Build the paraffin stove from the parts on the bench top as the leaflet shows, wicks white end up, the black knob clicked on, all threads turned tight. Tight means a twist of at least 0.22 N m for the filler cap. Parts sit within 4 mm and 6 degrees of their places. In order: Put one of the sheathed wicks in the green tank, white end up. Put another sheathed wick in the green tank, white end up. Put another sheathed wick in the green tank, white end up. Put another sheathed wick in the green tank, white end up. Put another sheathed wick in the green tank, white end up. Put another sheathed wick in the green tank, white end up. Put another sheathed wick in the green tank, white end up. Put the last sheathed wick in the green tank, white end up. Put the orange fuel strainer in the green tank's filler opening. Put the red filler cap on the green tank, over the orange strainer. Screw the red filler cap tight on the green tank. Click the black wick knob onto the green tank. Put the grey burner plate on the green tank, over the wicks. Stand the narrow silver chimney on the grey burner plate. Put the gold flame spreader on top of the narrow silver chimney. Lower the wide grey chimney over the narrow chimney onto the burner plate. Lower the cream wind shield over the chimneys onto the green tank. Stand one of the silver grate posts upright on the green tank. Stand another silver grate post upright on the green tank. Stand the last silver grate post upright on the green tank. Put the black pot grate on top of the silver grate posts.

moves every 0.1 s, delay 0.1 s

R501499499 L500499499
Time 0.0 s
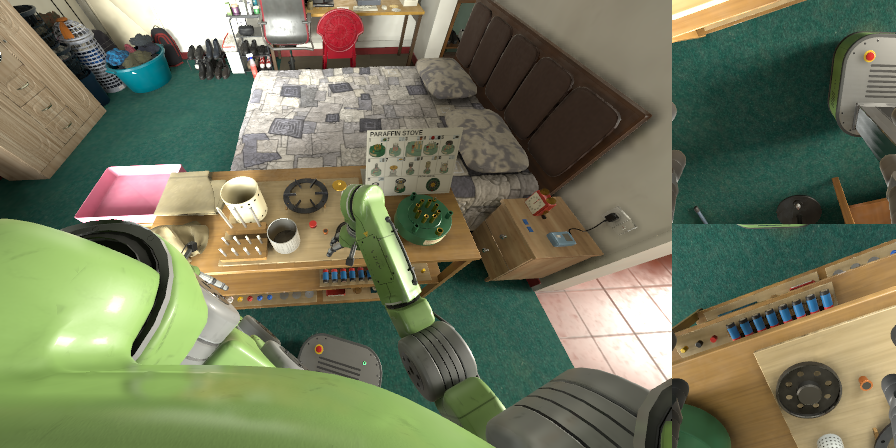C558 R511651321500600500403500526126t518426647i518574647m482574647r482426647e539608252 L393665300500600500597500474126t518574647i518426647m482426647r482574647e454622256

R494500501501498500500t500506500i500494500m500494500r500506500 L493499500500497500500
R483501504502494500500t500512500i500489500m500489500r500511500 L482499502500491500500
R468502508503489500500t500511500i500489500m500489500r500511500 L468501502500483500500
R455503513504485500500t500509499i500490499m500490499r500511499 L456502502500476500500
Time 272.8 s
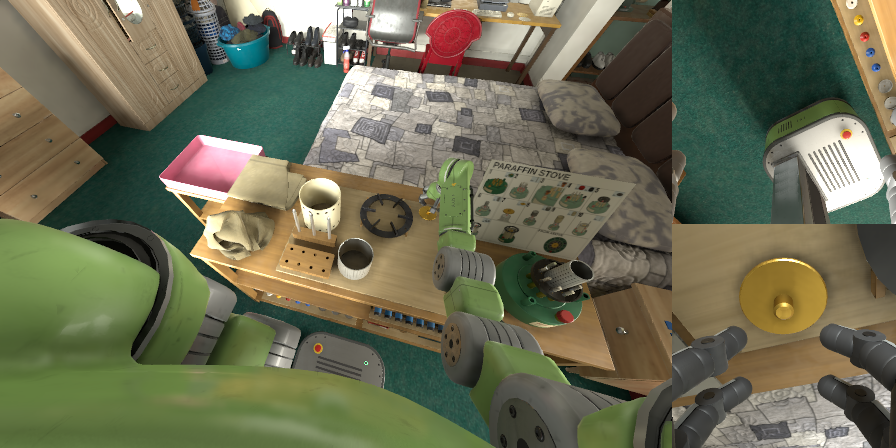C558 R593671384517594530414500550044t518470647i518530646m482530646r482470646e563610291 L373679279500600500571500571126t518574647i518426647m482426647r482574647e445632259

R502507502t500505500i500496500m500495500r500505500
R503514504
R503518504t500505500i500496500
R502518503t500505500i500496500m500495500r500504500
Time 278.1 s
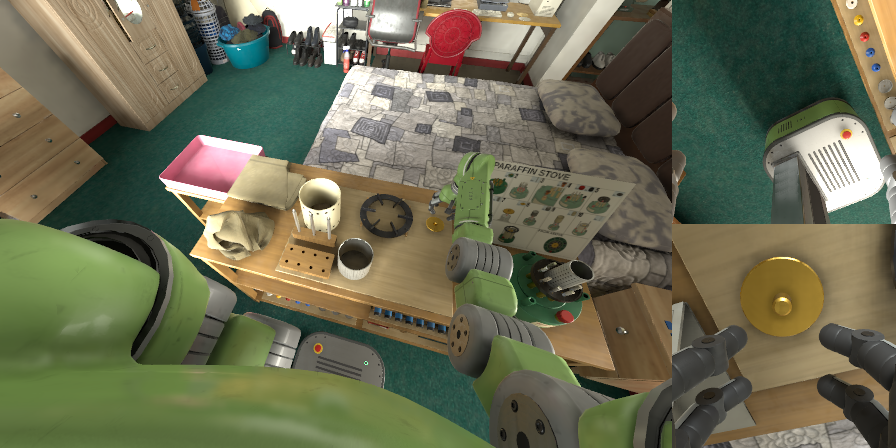C558 R599670373507599512414500550043t519470647i518530647m482530647r482470647e569605293 L373679279500600500571500571126t518574647i518426647m482426647r482574647e445632259

hold
hold
R501507499t500502500i500498500m500498500r500502500
R501515499t500506500i500494500m500494500r500505500
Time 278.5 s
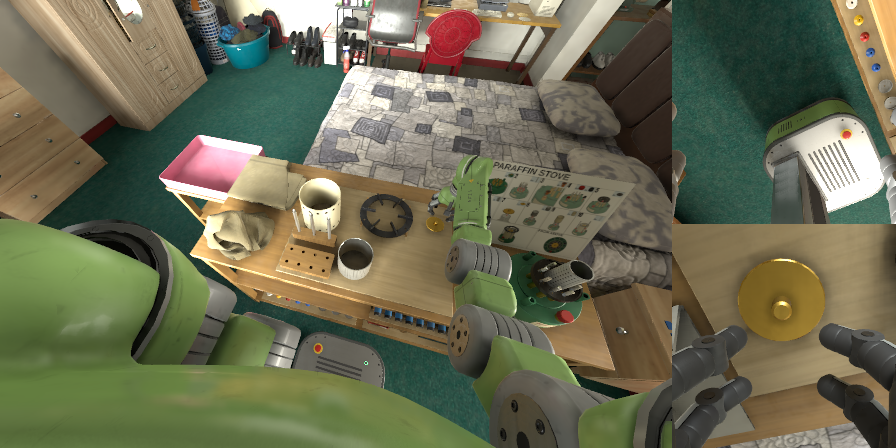C558 R599672373507599512414500550043t519470647i518530647m482530647r482470647e569606293 L373679279500600500571500571126t518574647i518426647m482426647r482574647e445632259

R501519499r500505500
R500519499t500506500i500494500m500494500r500505500
R500516499t500506500i500494500m500494500r500505500
R500512499t500506500i500494500m500494500r500505500
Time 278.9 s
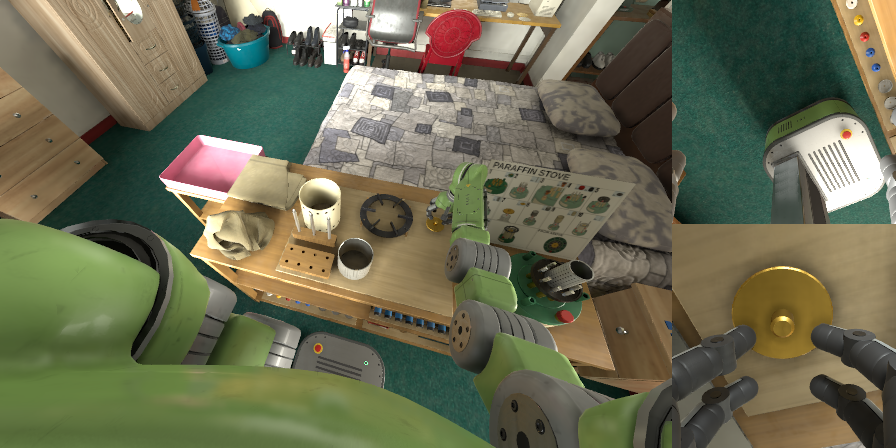C558 R599679374507599512414500550032t519476647i518524647m482524647r482475647e569606294 L373679279500600500571500571126t518574647i518426647m482426647r482574647e445632259

R500506499t500506500i500494500m500494500r500505500
Rt500506500i500495500m500494500r500505500
Rt500506500i500495500m500494500r500505500
Rt500506500i500495500m500494500r500505500
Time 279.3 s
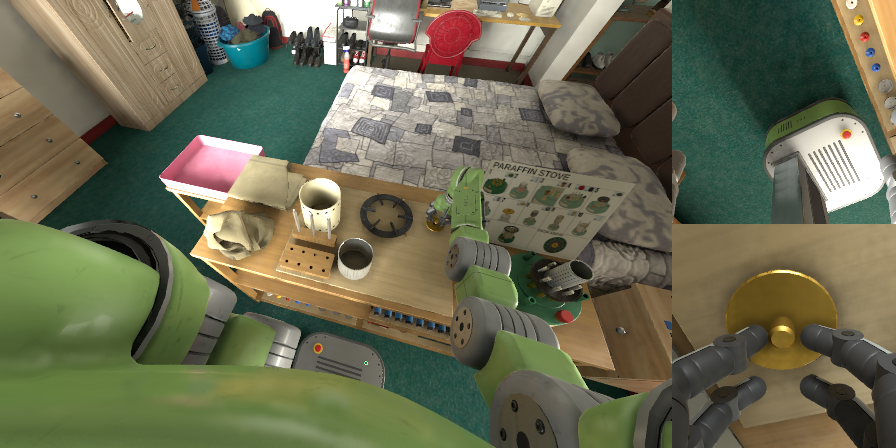C558 R599682374507599512414500550019t519483647i518518647m482518647r482480647e570606294 L373679279500600500571500571126t518574647i518426647m482426647r482574647e445632259

Rt500500499i500495500m500494500r500505500
Ri500499500m500494500r500506500
Rm500494499r500506499
Rm500494500r500506500
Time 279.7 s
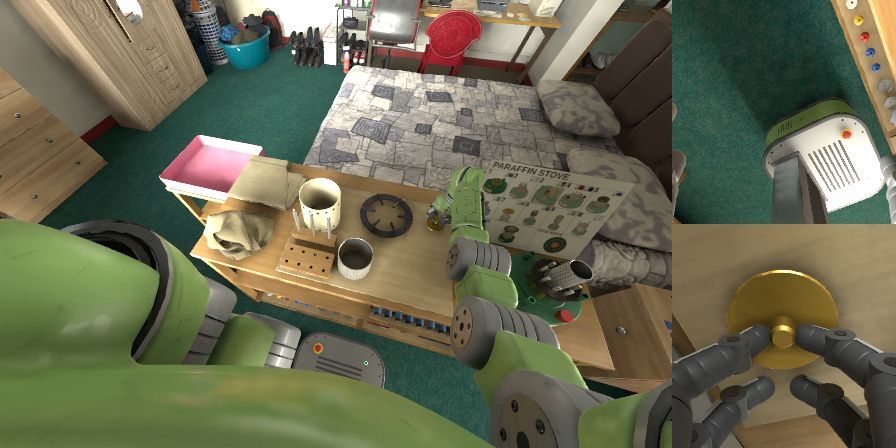C558 R599682374507599512414500550013t519484647i518514647m482510647r482486647e570606295 L373679279500600500571500571126t518574647i518426647m482426647r482574647e445632259

Rr500505500
Rt499500500m500497500r500505500
Rt500503499i500496499m500495498r500504498
Rt500509496i500486494m500485492r500513493
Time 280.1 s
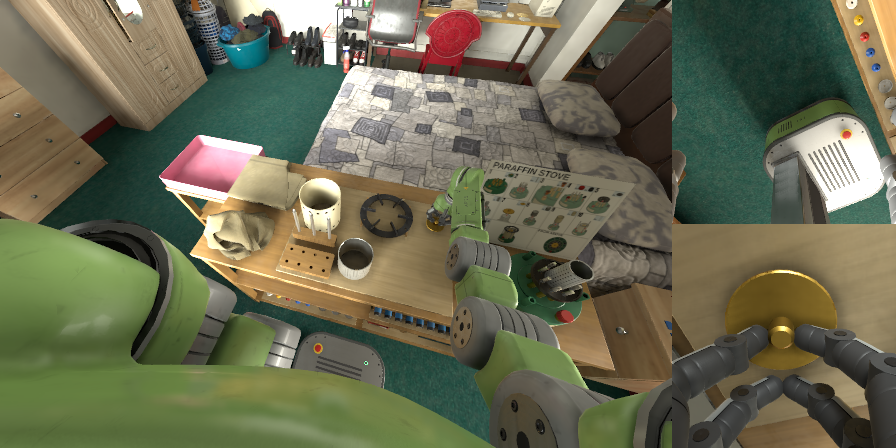C558 R599682374507599513414500550014t518484646i518514647m482506647r482492647e570606294 L373679279500600500571500571126t518574647i518426647m482426647r482574647e445632259

Rt500516493i500477489m500477486r500522487
Rt500518492i500475487m500475484r500524486
Rt500517493
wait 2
R501488498
R502474496
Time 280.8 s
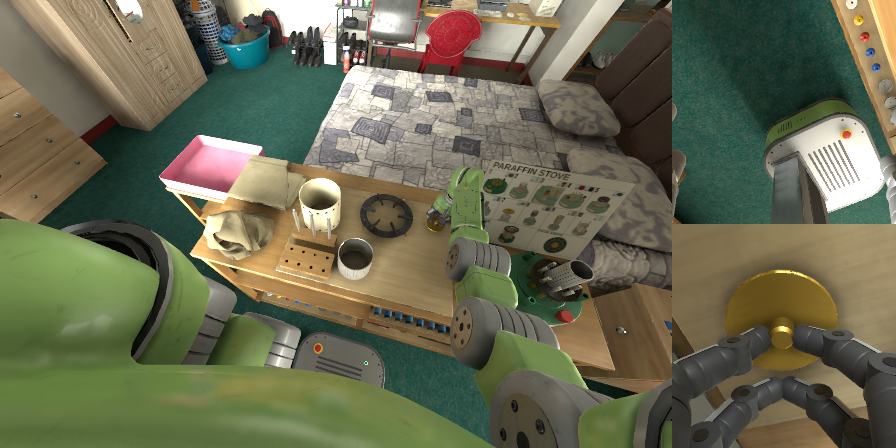C558 R599682374507599512414500550010t518486646i518512646m482504646r482494646e570606294 L373679279500600500571500571126t518574647i518426647m482426647r482574647e445632259

R505460491
R509454481
R516451467
R522454456499500500500
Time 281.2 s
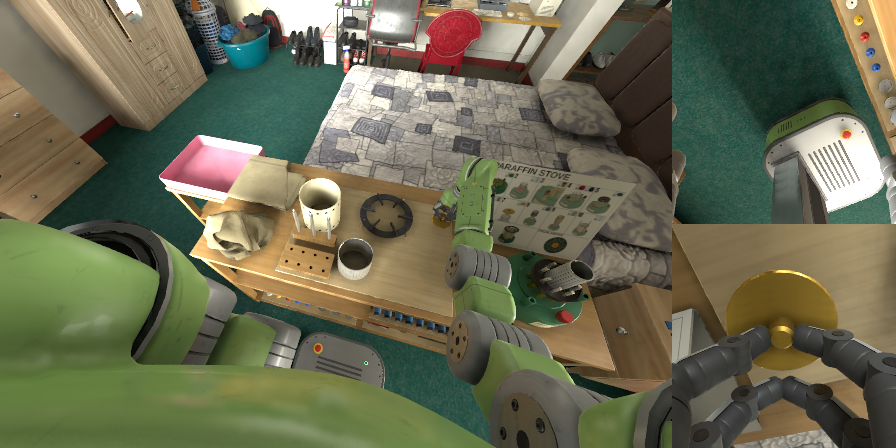C558 R601668369507599513414500550010t519486646i518512646m482504646r482494646e569608289 L373679279500600500571500571126t518574647i518426647m482426647r482574647e445632258

R526456450
R527457449
R529458449
R532459450e510482477 Le500501500
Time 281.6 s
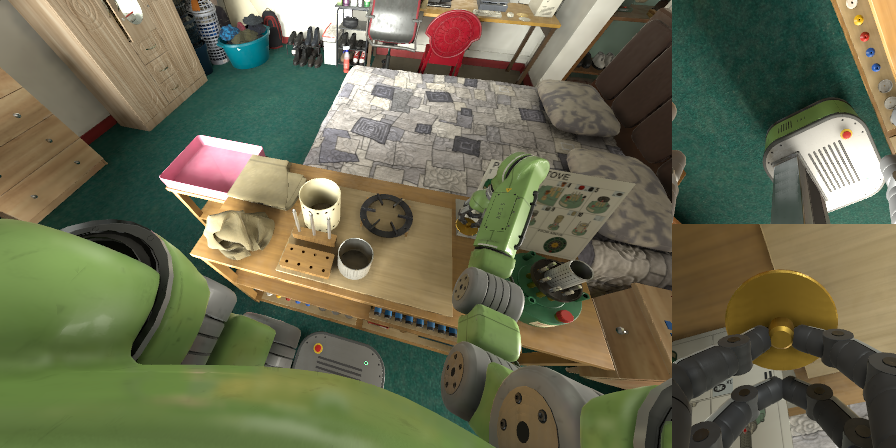C558 R611650350507599513414500550010t519486646i518512646m482504646r482494646e572610277 L373679279500600500571500571126t518574647i518426647m482426647r482574647e445632259

R536461452
R541464453
R547468456
R552471459
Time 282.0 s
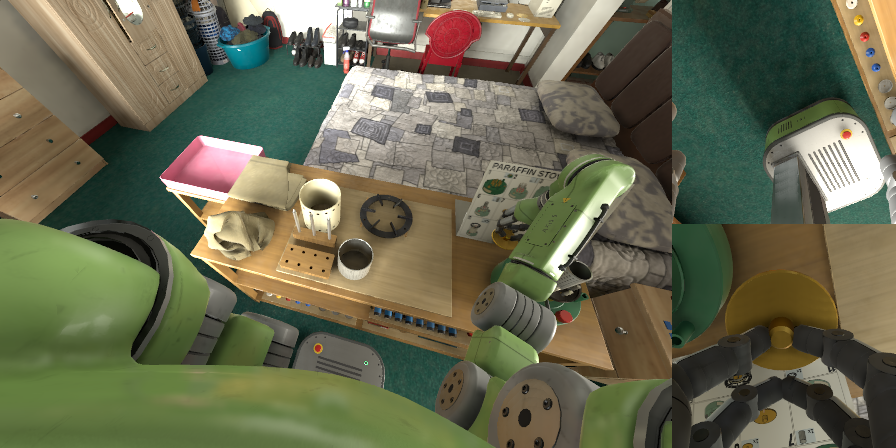C558 R626635330507599513414499550010t519486646i518512646m482504646r482494646e577603267 L373680279500600500571500571126t518574647i518426647m482426647r482574647e445633259

R557475463
R558480466
R554488470
R545495474
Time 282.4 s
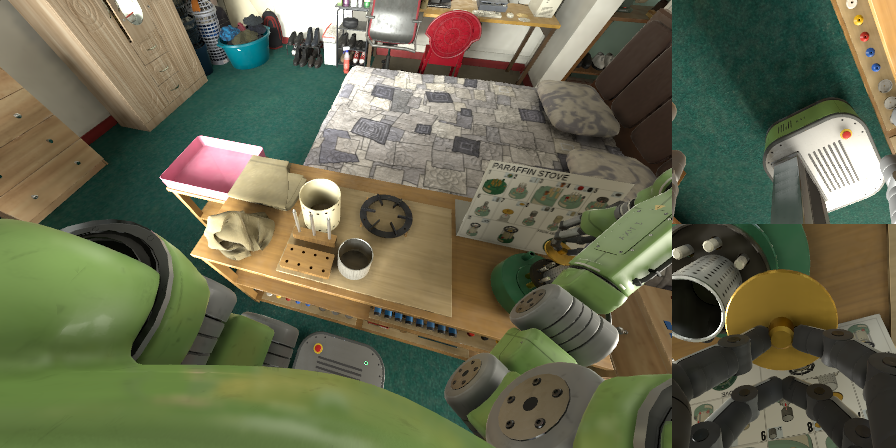C558 R649624315506599512414499550010t519486646i518512646m482504646r482493646e589593264 L373680279500600500571500571126t518574647i518426647m482426647r482574647e445633259

R528506483
R512513492
R502510498
hold
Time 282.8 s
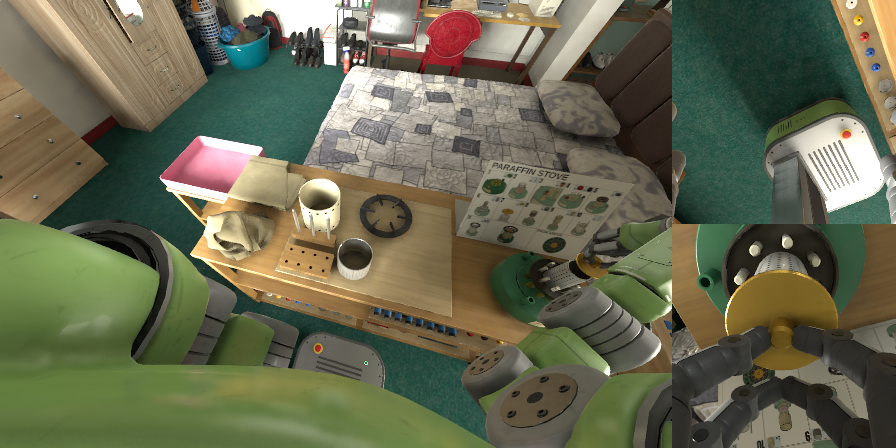C558 R662626307506599512414499550010t519486646i518512646m482504646r482493646e596592262 L373680279500600500571500571126t518574647i518426647m482426647r482574647e445633259

hold
R499500499
Le499506500
R499506499
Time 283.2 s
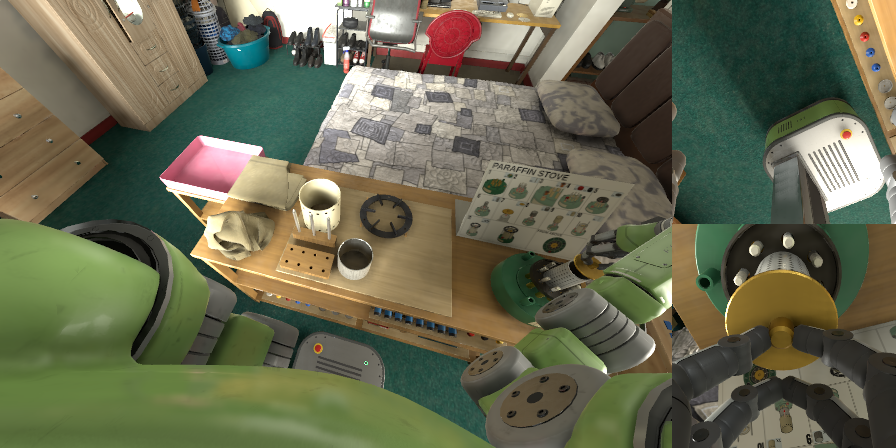C558 R662627307507599512414500550010t519486646i518512646m482504646r482493646e597593262 L373680279500600500571500571126t518574647i518426647m482426647r482574647e445633259

R499512499
R499513499
R499512499
R499506499
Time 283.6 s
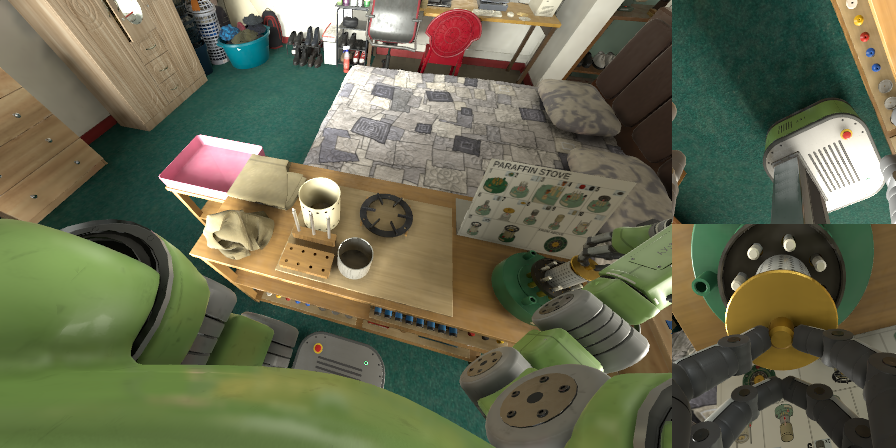C558 R662630307507599512414500550010t519486646i518512646m482504646r482493646e596595262 L373678279500600500571500571126t518574647i518426647m482426647r482574647e445633259

R499502499
hold
hold
Rt500508497i499487495m500487494r500512494
R499499499t500501500i500499500m500499500r500501500
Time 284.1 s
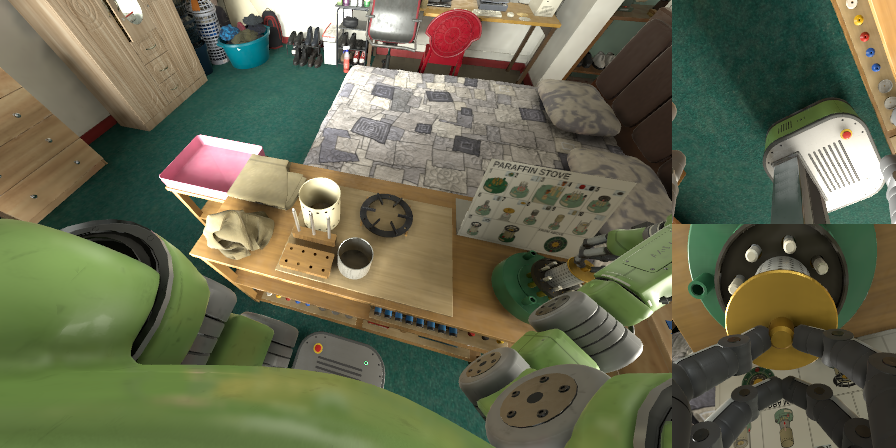C558 R662632307507599512414500550010t519486646i518512646m482504646r482494646e596596261 L373678279500600500571500571126t518574647i518426647m482426647r482574647e445633259

Rt500499500i500501500m500501500r500499500
Rt500499500i500501500m500501500r500499500
Rt500498499i500502499m500502499r500498499
Rt500498499i500502499m500502499r500498499
Rt500491500i500509500m500512500r500488500
Ri500508501m500515501r500488501
R499498499t500495501i500505501
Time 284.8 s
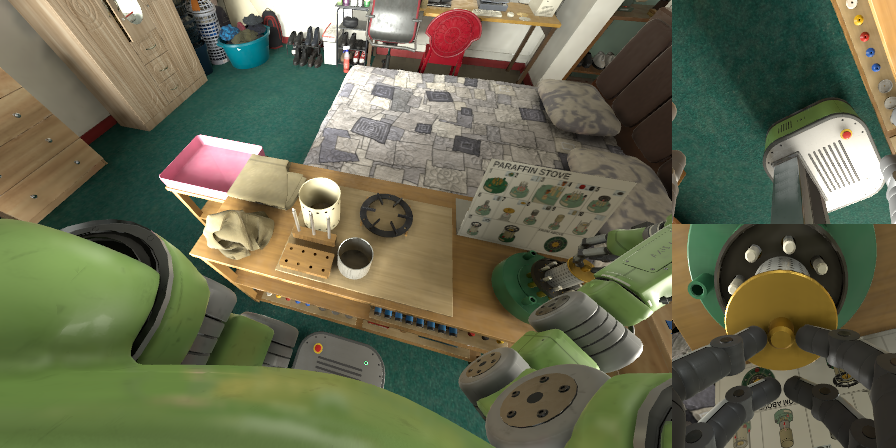C558 R662632307507599512414500550020t518481646i518517646m482509646r482488645e596596261 L373678279500600500571500571126t518574647i518426647m482426647r482574647e445633259

Ri500503501
Rt500502500i500501500m500503500
Rr500499500
R499499499t500502500
